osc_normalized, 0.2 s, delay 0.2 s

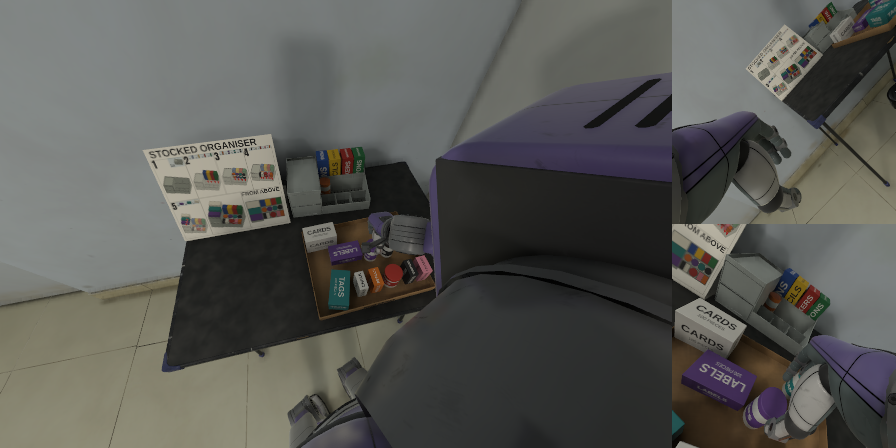R 282 -323 855, 0 0 -100, 90 -44 0, 36, tips 15 12 124, 15 82 126, 6 43 74, -10 40 66. L 176 455 881, 27 3 -96, -81 54 -21, 40, tips 15 -19 124, 24 -74 125, 6 -75 125, -10 -40 66. Base. Head -35 55. Camera 72 -41 1417, 47 -33 -82, -57 -82 0

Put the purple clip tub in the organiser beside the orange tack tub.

[0.000, -0.002, -0.036, 0.000, 0.000, 0.000, 0.26, 0.000, 0.000, 0.000, 0.000, 0.000, 0.000, 0.000, 0.000, 0.000, 0.000, 0.000, 0.000, 0.000, 0.000, 0.000, 0.000, 0.000, 0.000, 0.16, 0.000, 0.000, 0.000, 0.000, 0.000, 0.000, 0.000, 0.000, 0.000, 0.000, 0.000, 0.000, 0.000, 0.000, 0.000, 0.000, 0.000]
